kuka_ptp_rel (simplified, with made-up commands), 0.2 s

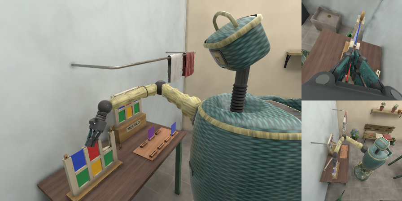R joints 105 70 75 116 102 50 -14, 720 -272 258, 34 50 -79, 82 -57 0, 3. Torso joints 644. Base. Camera 356 521 801, 0 -94 -34, -100 1 -3

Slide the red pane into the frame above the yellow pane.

PTP_REL {A1 0.01, A2 -0.31, A3 -0.04, A4 -0.27, A5 0.23, A6 0.37, A7 -0.52}
GRIP(21.0)
